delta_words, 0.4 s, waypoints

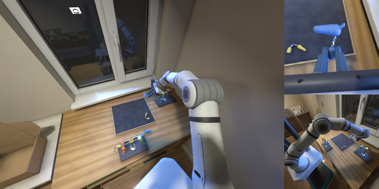R 55 587 541, -60 80 -3, -24 -15 96, 13. Base. Head 52 47. Camera 1547, 0 73 68, 100 0 0

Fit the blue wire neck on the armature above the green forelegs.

R right 68 up 21 near 59 tipaway 4 cw 24 tipleft 32 close 13 B500500500 E500500
